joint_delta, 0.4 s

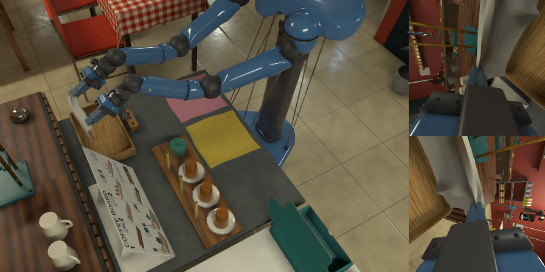R joints -10 62 52 -8 -54 -82, 907 -103 1024, 87 3 -50, 50 2 87, 2. L joints -14 63 49 -18 -55 -71, 901 66 1025, 87 4 -50, -50 -2 -87, 2. Torso joints 521. Base. Camera 949 1028 2130, -30 -51 -81, -88 47 3

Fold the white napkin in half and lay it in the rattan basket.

R501491466490556515501 L504495460496560505498 B500500500
